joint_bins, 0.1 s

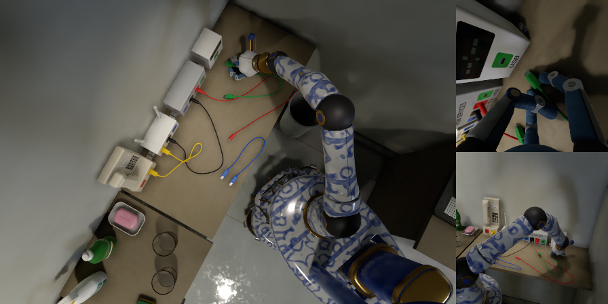R joints 30 53 14 87 -123 -24 -101, 700 -112 21, 59 30 -75, -67 -35 -66, 32, tips 0 29 102, 19 11 147, -19 9 146. Torso joints 530. Base. Camera 332 203 1360, 9 -7 -99, -64 -77 -1

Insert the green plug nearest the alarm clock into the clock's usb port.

131 126 132 133 133 134 125 48 128 128 128 128 128 128 128 128 128 128 128 128 128
